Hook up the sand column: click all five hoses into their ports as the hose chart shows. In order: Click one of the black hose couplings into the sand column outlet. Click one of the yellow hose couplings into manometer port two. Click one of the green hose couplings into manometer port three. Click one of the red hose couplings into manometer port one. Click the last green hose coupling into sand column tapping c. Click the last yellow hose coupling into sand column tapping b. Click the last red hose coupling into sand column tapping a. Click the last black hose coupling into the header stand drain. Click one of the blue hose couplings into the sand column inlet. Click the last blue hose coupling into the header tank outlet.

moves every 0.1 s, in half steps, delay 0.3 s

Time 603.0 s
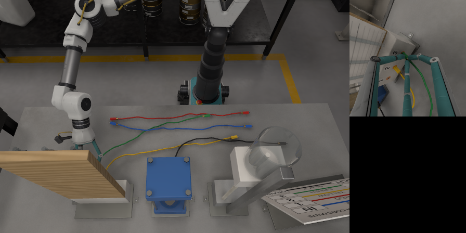C560 R416722313501574433498567574008t500483700i507502698m492502698e422636446

R502496508i509508501m493508501
R502494506i510509502m492510502
R502490506i512510502m490511502
R504480505i504502501m495505501
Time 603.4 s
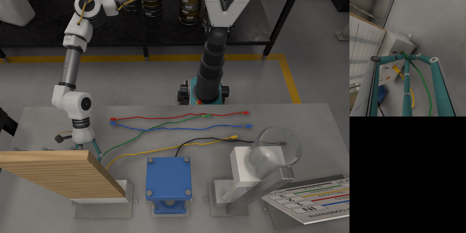C560 R416722313501574433498567574009t500483700i507502698m492502698e422636446

R505460515i499499500m500499500
R505442530500502500500m503497500
R509438556500514500500i498498500
R521448577500528500500m501498500
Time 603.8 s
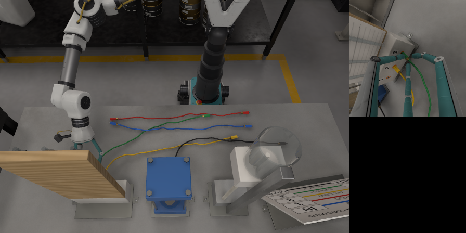C560 R416721314501574433498567574025t500483700i517510700m483512700e422635447

R527468586502538499500
R531486583502544499500e483460545
R529500577502546499500e490474528
R529504571500548500500
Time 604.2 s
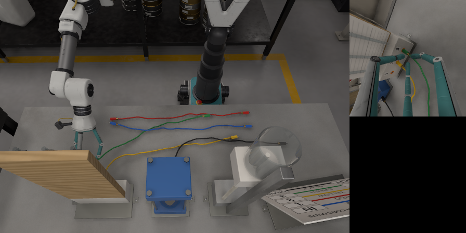C560 R417712325493574433507567574020t500483700i514508700m485508700e417626457

R528504569501548502500
R528502567501548502500
R527504565501548502500
R527506565500548500500
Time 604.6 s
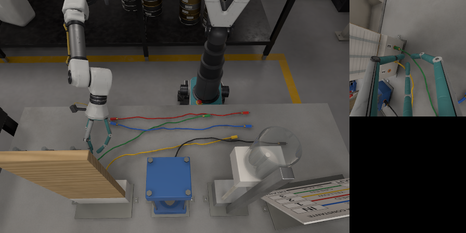C560 R421713337476574438526567570020t500483700i514508700m485508700e415623462

R527506565500548500500
R527504565500548500500
R528506567501548502500
R528508567501548502500e513500462
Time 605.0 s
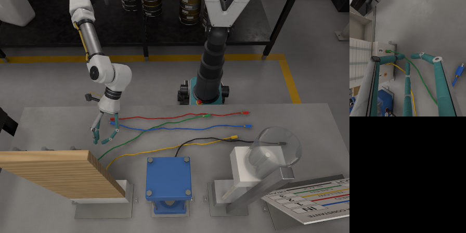C560 R423714347462574445542567561020t500483700i514508700m485508700e415623461

R527510565501548502500e516500457
R525510565501548502500e514500460
R525512565500548500500
R525514565500548500500
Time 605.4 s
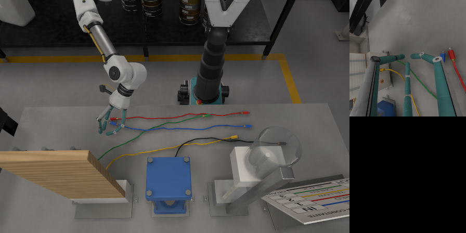C560 R427716359449574457557567548020t500483700i514508700m485508700e417623457

R525516565500546500500
R525520564503546501500
R525530564503546501500
R523542560500546500500
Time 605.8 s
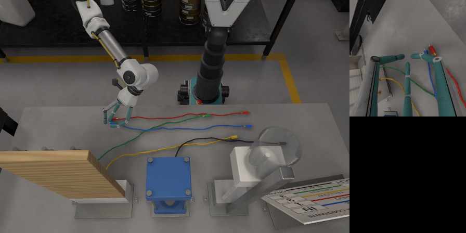C560 R430718370439574472568567530020t500483700i514508700m485508700e419624450

R518544549500536500500
R513536534500526500500
R509524520e510508484
R506514511500508500500e507504489
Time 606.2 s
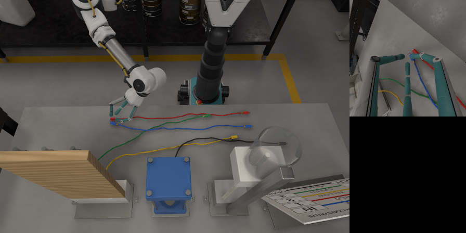C560 R434725383433574491573567510020t500483700i514508700m485508700e424628442

hold
hold
R503498503
hold
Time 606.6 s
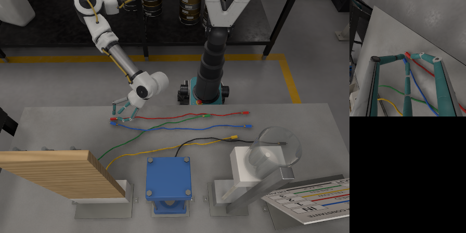C560 R434728385433574495574567505020t500483700i514508700m485508700e425629440

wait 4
R501498502
R500498500
hold
hold
hold
R489512497500502500500
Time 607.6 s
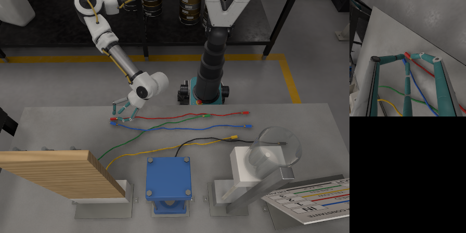C560 R434729385433574496574567505020t500483700i514508700m485508700e425629439

R479526494
R479532494
R489530497
R498522501
R501516502
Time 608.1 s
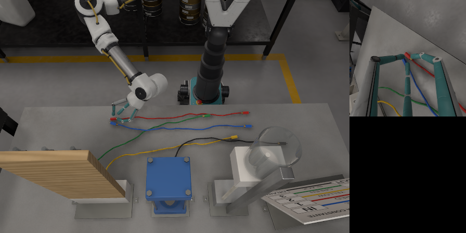C560 R432732385433574496574567505020t500483700i514508700m485508700e425631439

R501510504
Ri500501500
R501502502
Ri500503500m500503500
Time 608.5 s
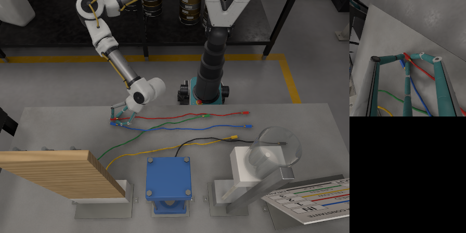C560 R431735384433574496574567505020t500483700i514507700m486507700e426632439

Ri500504500m500504500
Ri500504501m500505501
Ri478490493m523491493
hold
Ri481491493m519491493
Ri484499495m515499495
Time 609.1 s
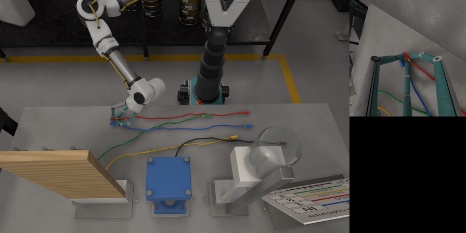C560 R431736384433574496574567505018t500483700i514506699m486506699e426632439

Ri485501496
hold
hold
hold
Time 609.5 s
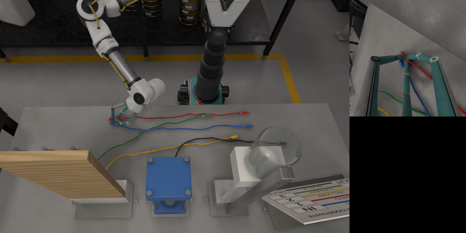C560 R431736384433574496574567505009t500483700i508500698m492500698e426633439

hold
hold
R503480501
R504462499500498500500
R508442485500486500500
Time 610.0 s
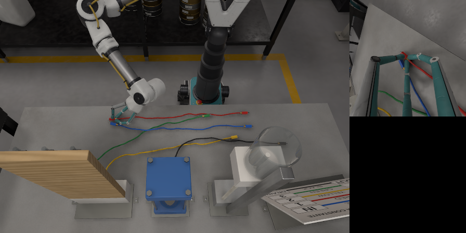C560 R431736384433574496574567505009t500483700i508501698m493501698e426633439

R513436469500472500500
R514440453500460500500
R517450448501456502500e487474519
R516458446501454502500e489478518
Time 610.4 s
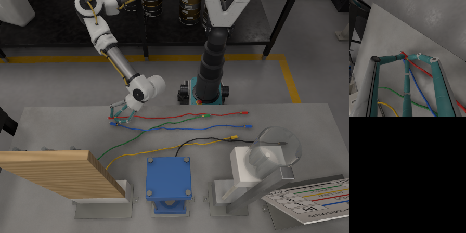C560 R432729382434574492574567509009t500483700i508502698m493502698e424629441

R516464446500452500500e488480523
R516468446498452501500e486484528
R515468447498452501500e484484530
R516472446498452501500
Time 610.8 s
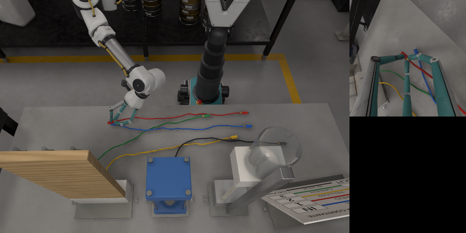C560 R435722371438574475569567529009t500483700i508502698m492502698e422625444

R514476445500454500500
R514482445500454500500
R514486445500454500500
R514492445500452500500
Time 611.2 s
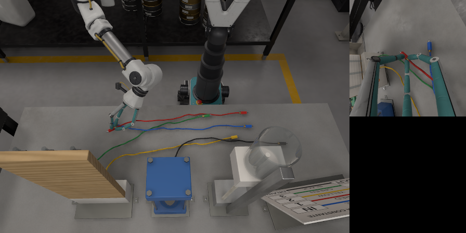C560 R437718361447574459558567546009t500483700i508502698m492502698e420623448

R514496445497452499500
R513500443497452499500
R511500444499452498500e494494514
R513502443500452500500
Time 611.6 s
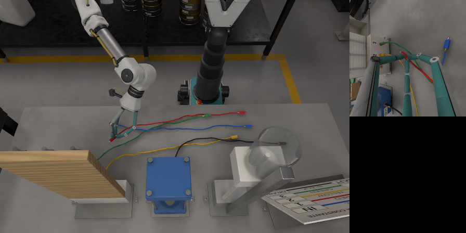C560 R440716350460575447544567560009t500483700i508502698m492502698e419623451

R513502441500452500500
R513508443500452500500
R512510439497452499500
R509516430497454499500
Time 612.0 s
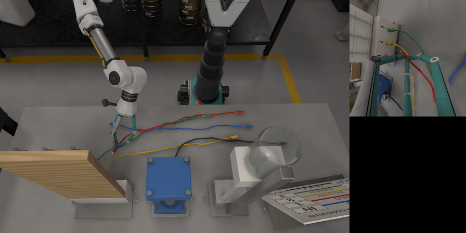C560 R443717341474575439529566569009t500483700i508502698m492502698e418622453

R507520424497456499500
R506516433498464501500
R503508451498476501500e518506463
R502504472498486501500e510504480
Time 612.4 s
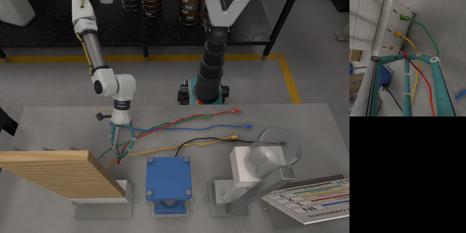C560 R446720330491575435509566575009t500483700i508502698m492502698e419622450

R502500487497492499500e505504490
hold
hold
hold
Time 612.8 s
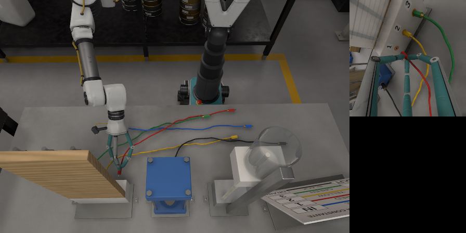C560 R446722321501575434499566575009t500483700i508502698m492502698e422623444

hold
hold
hold
hold
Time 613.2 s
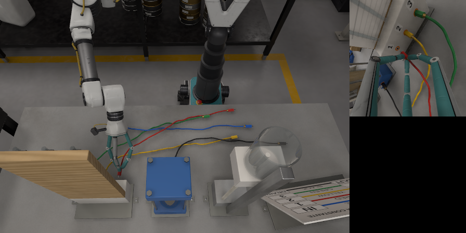C560 R446722321502574433498567574009t500483700i508502698m492502698e422623444

R506496504
hold
R506496504
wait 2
R503496495
R502494487503500501500
R504494480
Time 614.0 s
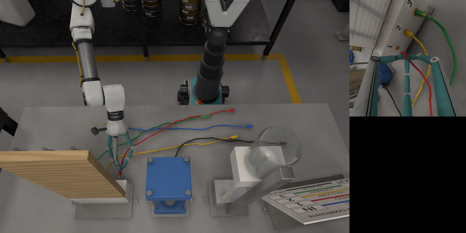C560 R447722321502574433499567574009t500483700i508502698m492502698e422623444

R503494478503500501500
R505498484
R505502488
R506504494
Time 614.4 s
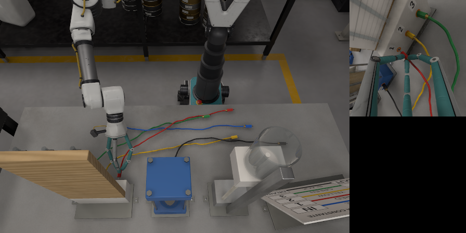C560 R446722319501575434498566575009t500483700i508502698m492502698e423623442

R507504496
R507504496
R506502494
R503492491
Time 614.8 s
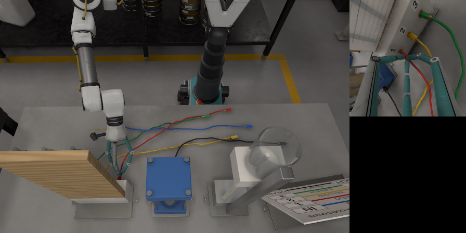C560 R447723316501575434498566575009t500483700i508502698m492502698e425624439

R500482485
R499480484
R501482483
hold
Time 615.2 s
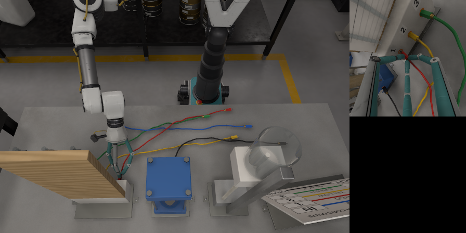C560 R447723315501576435498565576010t500483700i507505699m492504698e426624438

hold
hold
hold
R505494490
